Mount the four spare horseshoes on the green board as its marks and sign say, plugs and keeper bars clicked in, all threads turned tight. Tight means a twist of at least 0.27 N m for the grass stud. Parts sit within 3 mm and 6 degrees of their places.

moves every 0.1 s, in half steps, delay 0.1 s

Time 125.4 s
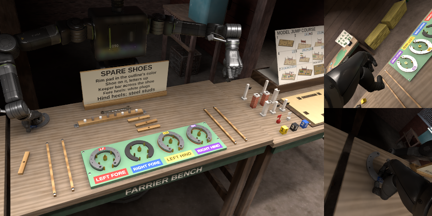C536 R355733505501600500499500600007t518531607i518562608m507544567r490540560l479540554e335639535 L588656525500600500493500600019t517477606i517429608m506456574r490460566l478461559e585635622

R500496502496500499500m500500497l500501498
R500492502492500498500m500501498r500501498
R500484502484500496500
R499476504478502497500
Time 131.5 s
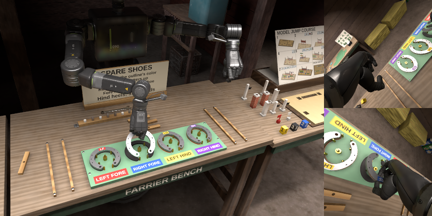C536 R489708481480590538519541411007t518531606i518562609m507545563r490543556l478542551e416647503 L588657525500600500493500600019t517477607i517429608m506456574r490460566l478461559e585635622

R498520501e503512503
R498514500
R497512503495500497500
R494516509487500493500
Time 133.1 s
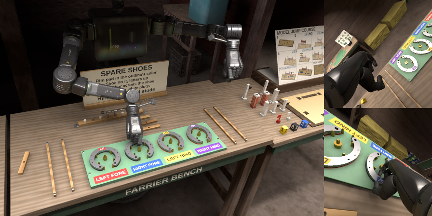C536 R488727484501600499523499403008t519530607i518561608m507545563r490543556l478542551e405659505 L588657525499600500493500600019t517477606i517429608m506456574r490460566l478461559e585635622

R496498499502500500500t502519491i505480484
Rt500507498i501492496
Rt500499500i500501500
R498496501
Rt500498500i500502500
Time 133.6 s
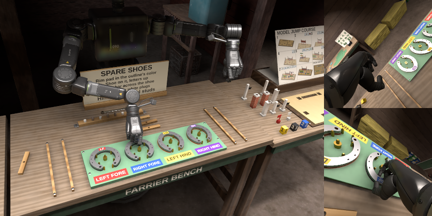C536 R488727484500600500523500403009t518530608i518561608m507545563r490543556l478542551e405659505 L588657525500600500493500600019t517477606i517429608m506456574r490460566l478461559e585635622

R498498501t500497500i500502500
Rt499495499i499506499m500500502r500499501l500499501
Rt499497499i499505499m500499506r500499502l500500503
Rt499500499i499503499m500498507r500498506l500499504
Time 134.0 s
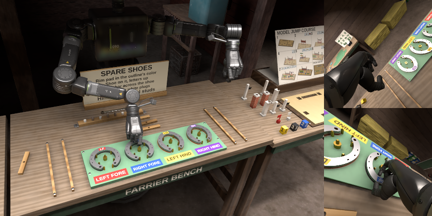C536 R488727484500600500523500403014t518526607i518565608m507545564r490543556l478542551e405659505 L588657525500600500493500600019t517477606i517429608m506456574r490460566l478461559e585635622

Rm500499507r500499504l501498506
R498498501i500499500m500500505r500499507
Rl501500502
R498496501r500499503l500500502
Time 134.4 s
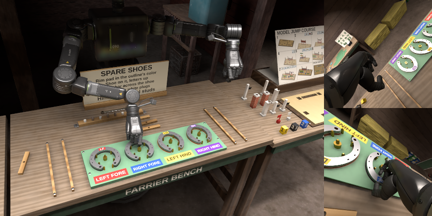C536 R488727484500600500523500403015t517526606i517568607m507543572r490541562l478540557e405659505 L588657525500600500493500600019t517477606i517429608m506456574r490460566l478461559e585635622

R498486501m500500501r500500501
R498474501r500500501
R494456499500504500500l501499501
R484444496500510500500
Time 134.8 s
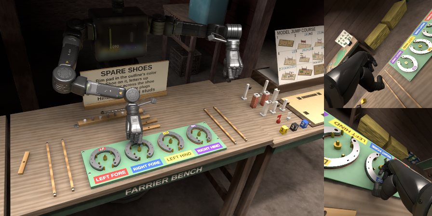C536 R488725484500600500523500403014t517526606i517567608m507543574r490540566l478540559e404658504 L588657525500600500493500600019t517477606i517429608m506456574r490460566l478461559e585635622

R463436489500516500500e476466490
R438438484500522500500e457464490
R406446472500530500500e435470495
R383462466500538500500e421480502
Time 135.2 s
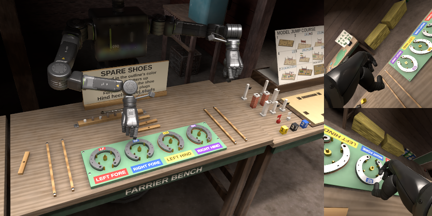C536 R482713482500600500513500401014t517526606i517567608m507543574r490540566l479539560e399652503 L588657525499600500493500600019t517477607i517429608m506456574r490460566l478461559e585635622

R369476461500546500500e414484509
R367490461500548500500e419490514
R369498461500550500500e426494518
R371500462502552500500e430494521
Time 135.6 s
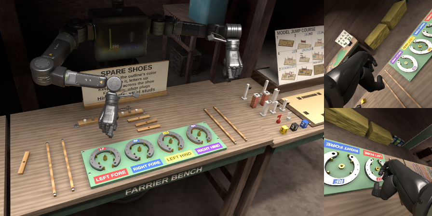C536 R457708475501600500483500401014t517526606i517567608m507543574r490540566l479539560e382648504 L588656525500600500493500600019t517477607i517429608m506456574r490460566l478461559e585635622

R372498460502554500500e435494522
R370498459500556502500e439492523
R369500461500558502500e446492522
R371498462500556500500e449490523
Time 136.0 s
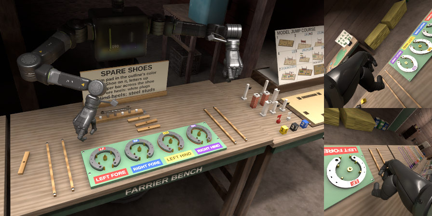C536 R432708467501600500448500414014t517526606i517567608m507543574r490540566l479539560e368647509 L588657525499600500493500600019t517477606i517429608m506456574r490460566l478461559e585635622

R371500462500556500500
R371498462500554500500
R371500462500552502500
R369502461500550502500
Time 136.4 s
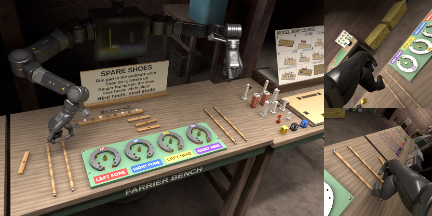C536 R406708459501600500420501440014t517526606i517567608m507543574r490540566l479539560e359646513 L588656525500600500493500600019t517477607i517429608m506456574r490460566l478461559e585635622

R369514461500546500500e476494515
R375526463500542500500e486496509
R396542470500536500500
R423556480500528502500
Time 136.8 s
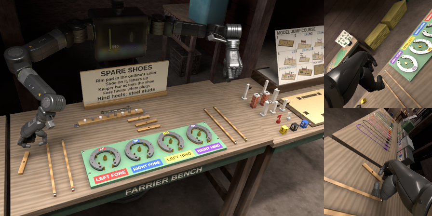C536 R380711451501600500405501470014t517526606i517567608m507543574r490540566l479539560e354645517 L588656525500600500493500600019t517477606i517429608m506456574r490460566l478461559e585636622

R456558488500518502500
R481548495498512501500
R496528501
hold
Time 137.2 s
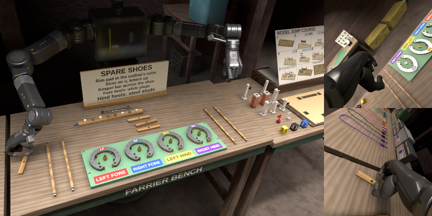C536 R369722447500600500401500485014t517526606i517567608m507543574r490540566l479539560e356649516 L588656525500600500493500600019t517477607i517429608m506456574r490460566l478461559e585636622

R500498502500500500500
hold
hold
R501506502
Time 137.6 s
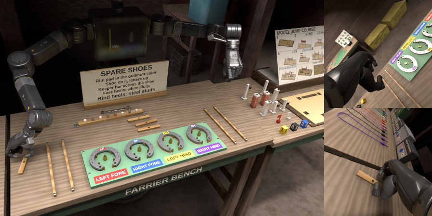C536 R369724447500600500401500486014t517526606i517567608m507543574r490540566l479539560e356650516 L588656525500600500493500600019t517477607i517429608m506456574r490460566l478461559e585635622

R501516502
R501524502
R500526500
R500526502
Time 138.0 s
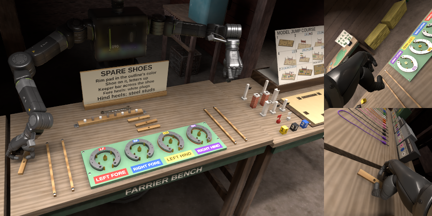C536 R369727447500600500401500485014t517526606i517567608m507543574r490540566l479539560e357651516 L588656525500600500493500600019t517477607i517429608m506456574r490460566l478461559e585636622

R500526502
R500518502
R500512502
R500506502
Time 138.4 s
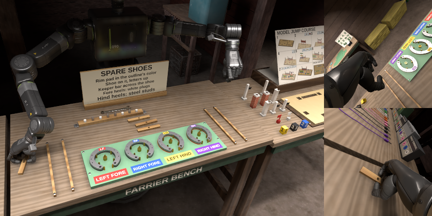C536 R369732447500600500401500485014t517526606i517567608m507543574r490540566l479539560e359654515 L588656525500600500493500600019t517477606i517429608m506456574r490460566l478461559e585635622

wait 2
Ri500501500
hold
R501498502
Ri500500501
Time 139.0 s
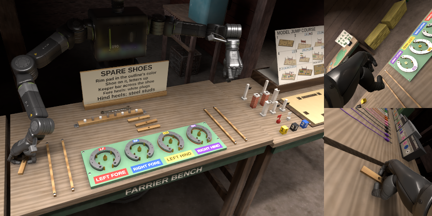C536 R369733447500600500401500485014t517526606i517568607m507543574r490540566l479539560e359654515 L588656525500600500493500600019t517477606i517429608m506456574r490460566l478461559e585636622

Ri500500501
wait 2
Rt500505500i500495500
hold
Ri500495500
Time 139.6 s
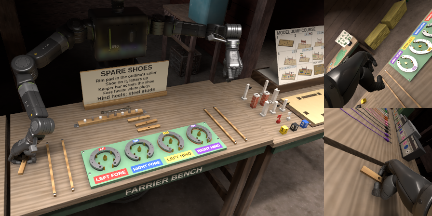C536 R369733447500600500401500485011t517528606i517565608m507543574r490540566l479539560e359654515 L588656525500600500493500600019t517477606i517429608m506456574r490460566l478461559e585636622

Rt500502500i500497500
hold
Rt500497500i500499500
Rt501507496i502491495m500500499r500500498l500501498
Rt502516491i504483490m500500497r500500497l501500497
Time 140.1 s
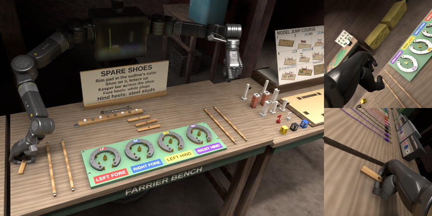C536 R369733447500600500401500485008t517530606i518562608m507543574r490540566l479539560e359654515 L588656525500600500493500600019t517477606i517429608m506456574r490460566l478461559e585636622

Rt502521489i504481488r500500497l501500497
Rt502518491i504483490m500500497r500500497l501500497
R500492502t501516492i503484491m500500497r500500497
R500482502t501513494i503486493m500500497r500500497l500500498
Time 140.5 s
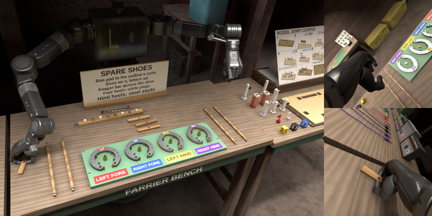C536 R370733447500600500401500485005t518532606i518561608m507543570r490540562l479539556e359654515 L588656525500600500493500600019t517477607i517429608m506456574r490460566l478461559e585635622

R500466502500498500500t500510495i502489494m500500497r500500497l500500498
R500450502t500506497i499492496m500500497l500501498
R505434503500490500500t500504498i498494497m500500497r500501497l500501498
R516422504500480500500t500503498i500495497m500500497l500501498e473462508
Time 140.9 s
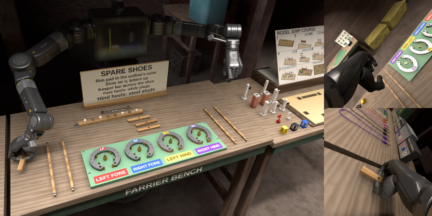C536 R370726447500600500401500484005t518532607i518560608m507543566r490540559l479540553e357652516 L588656525500600500493500600019t517477607i517429608m506456574r490460566l478461559e585635622

R540420505500466500500t500502498i501496498m500501498e475460509
R568422506500454500500t500501499i501497499m500501500r500502500l500501500
R592438509500444500500t500500499m500501502r500501501l500500501
R604458510500440500500i500498499m500500503r500500503l501500503
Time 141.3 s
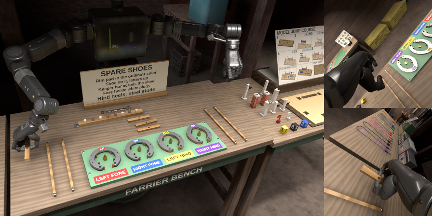C536 R379711448500600500409500459006t518532606i518561608m507544564r490542557l478541552e353645517 L588656525500600500493500600019t517477606i517429608m506456574r490460566l478461559e585635622

R608476511500438500500t500499500m500499504r500499503l501499503
R608488511500436500500r500499503l501499503
R604494510500434498500t500501499m500500502
R598496511500434498500t500503498i501496498e512496491
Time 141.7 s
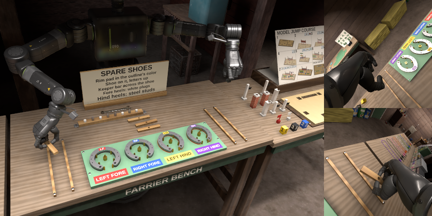C536 R401706450499600500434500424007t518530607i518561608m507543569r490541561l479540556e354644516 L588657525500600500493500600019t517477607i517429608m506456574r490460566l478461559e585635622

R598496511500432498500t500504498m500501498r500501498l500501498e515494489
R598498511500432500500i501495498m500500497l500500498e517496488
R600500511500434500500t500502499i501496498m500500497r500500497l500500498
R604500510499436498500m500500498r499501498l500501498
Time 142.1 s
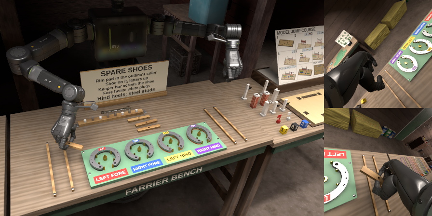C536 R421706452499600500476500403006t518532606i518561608m507544567r490541560l479540554e358643514 L588657525500600500493500600019t517477606i517429608m506456574r490460566l478461559e585635622

R608506511499436498500t499501499i500497498l500501499
R610516511500440498500t499500500m500500501r500500501
R602526511500446500500t499499500i500498499m500500502l500499502e551510477
R586538508500454500500t500500499i501497499m500500503r500499502
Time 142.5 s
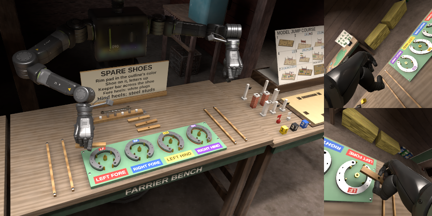C536 R443709454500600500519500402006t518531606i518561608m507544566r490542559l478541553e365646510 L588656525500600500493500600019t517477607i517429608m506456574r490460566l478461559e585635622

R558544505499466498500t500502498i501496498m500500501r500500501
R534548506500478498500t501504498i501495497m500500499r500501499l501501499
R512536503499488498500t501505498i501494497m500500497r500501498l501501498
Rt500504498m500500497r500501497
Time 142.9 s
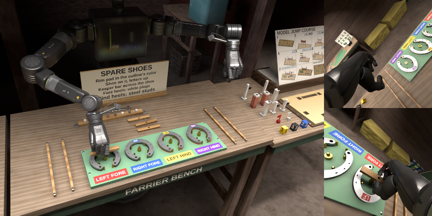C536 R455718455500600500540501408006t518531606i518560608m507544567r490542559l479541554e373649507 L588657525500600500493500600019t517477606i517429608m506456574r490460566l478461559e585636622

R498502501m500500497l500501498
R498498501500500500500t499503499i500495498m500501498r500501498
Rt499502499i500496498
Rt500501499m500500501 L498498501
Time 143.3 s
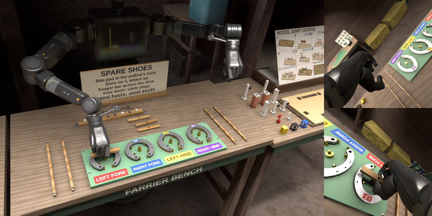C536 R454719454500600500541500409006t518532606i518561608m507545563r490543557l478542552e373650507 L588656525500600500493500600019t517477606i517429608m506456574r490460566l478461559e585635622

Rt500500499i501497498m500499502r500499502l500499501
R498504501502500500500i501498499m500499503r500499503l500499502
R494510501501500502500t499500500m500500504r500499504l501499503
R494516501t499502499i500496498
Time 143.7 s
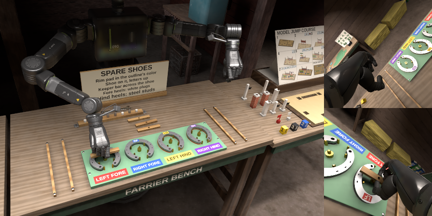C536 R454720454500600501541501409006t518531606i519561608m507544566r490542559l478541553e374650507 L588656525500600500493500600019t517477606i517429608m506456574r490460566l478461559e585635622

R496518499t500504498i501494497m500500499r499500499l501500500
R498516500m500500497l500500498
R498510501r500501497
R498504501t500503499i500494498m500501498l500501498
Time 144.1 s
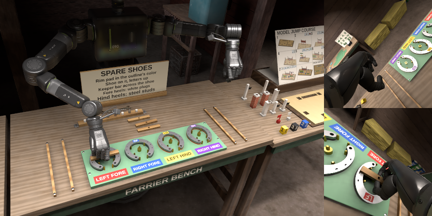C536 R454723454499600501541501409006t518532606i519561608m507544566r490542559l479541553e374652507 L588657525500600500493500600019t517477607i517429608m506456574r490460566l478461559e585636622

Ri500495498r500501498
Rt500502499r500500499
Rt500501499i501496498m500499501r500500501l500499501
Rm500499502r500499502l500499502
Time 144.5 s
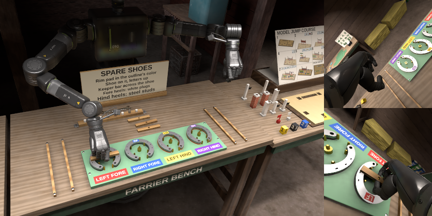C536 R454724454499600501541501409006t518532607i518561608m507545564r490542557l478542552e375652507 L588657525500600500493500600019t517477606i517429608m506456574r490460566l478461559e585636622

Ri500497499m500499503r500499503l501499503
Rt499500500m500500504r500499503
Rr500499503l501499502
R496498501i500498499m500500503l500499502
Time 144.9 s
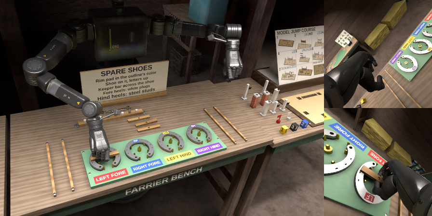C536 R454724454499600501541501409006t518531607i518561608m507544568r490541561l479540555e375652507 L588657525500600500493500600019t517477607i517429608m506456574r490460566l478461559e585635622

Rr500500502
Rt500500499m500500502l500500502
Rr500500502
Rm500500502
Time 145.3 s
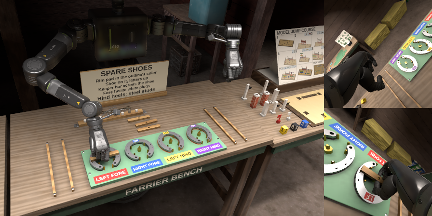C536 R454724454499600501541501409007t518531607i518561608m507544571r490541563l479539557e374652507 L588657525500600500493500600019t517477606i517429608m506456574r490460566l478461559e585635622

Ri500499500m500500501r500499500
R498500501t500500501i500500501m500500499r500500499l500500499
Rt500499500i500501500
R498496501t500498500i500502499
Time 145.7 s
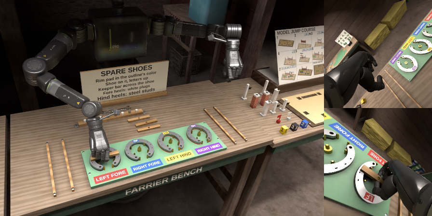C536 R454724454499600501541501409007t518530607i518561609m507544571r490540563l478539557e374652507 L588657525500600500493500600019t517477607i517429608m506456574r490460566l478461559e585635622

R498486501t500497500i500503499
R500476502t499497500
R500478502i499504500m500500501r500500501l500500501
R500486502m500500502r500500502l500500502
